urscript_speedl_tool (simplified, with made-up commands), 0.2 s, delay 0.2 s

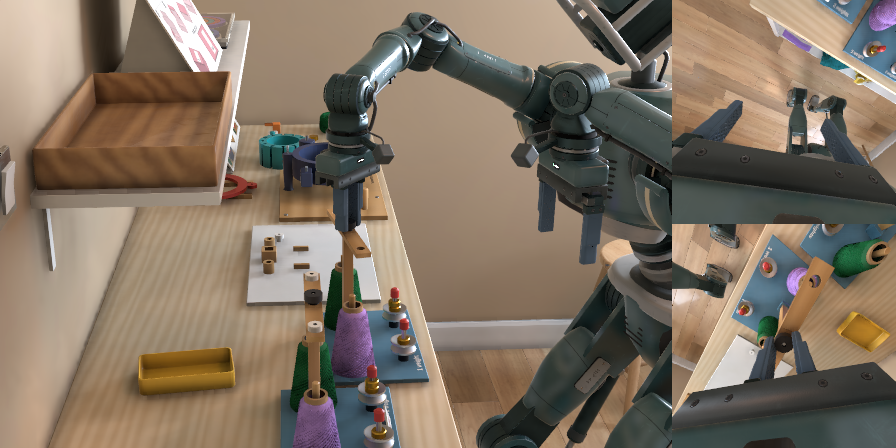R 17 595 1535, 0 100 0, -61 0 -79, 23. L 314 529 1295, 0 100 0, -27 0 96, 110. Base. Camera 830, 0 36 93, 100 0 0

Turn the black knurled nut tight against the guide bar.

right: speedl(in_tool([0.000, 0.000, 0.000, 0.00, 0.00, 0.21]), a=5)
right: rq_move(255)
left: speedl(in_tool([0.000, 0.000, 0.000, 0.00, 0.00, 0.00]), a=5)
left: rq_move(0)
set_base([0.000, 0.000, 0.00])
